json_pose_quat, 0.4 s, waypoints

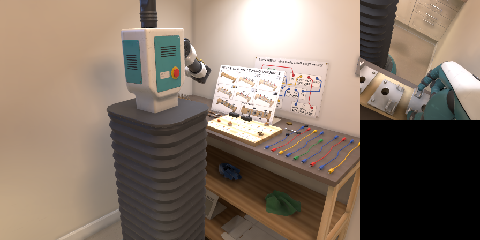R 332 -473 74, -24 5 -97, 19 98 1, 26, tips 15 18 125, 15 74 126, 6 45 63, -10 43 56, -22 41 51. Base. Camera -717 686 510, 60 -72 -35, -77 -63 -2
{"arm": {"position": [0.332, -0.473, 0.074], "rotation": [0.120, -0.093, -0.988, -0.015], "gripper": 0.026, "thumb": [0.015, 0.018, 0.125], "index": [0.015, 0.074, 0.126], "middle": [0.006, 0.045, 0.063], "ring": [-0.010, 0.043, 0.056], "little": [-0.022, 0.041, 0.051]}, "base": [0.000, 0.000, 0.000]}

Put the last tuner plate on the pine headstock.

{"arm": {"position": [0.332, -0.473, 0.067], "rotation": [0.120, -0.092, -0.988, -0.014], "gripper": 0.012, "thumb": [0.015, 0.021, 0.125], "index": [0.015, 0.071, 0.126], "middle": [0.006, 0.044, 0.063], "ring": [-0.011, 0.042, 0.056], "little": [-0.021, 0.041, 0.051]}}
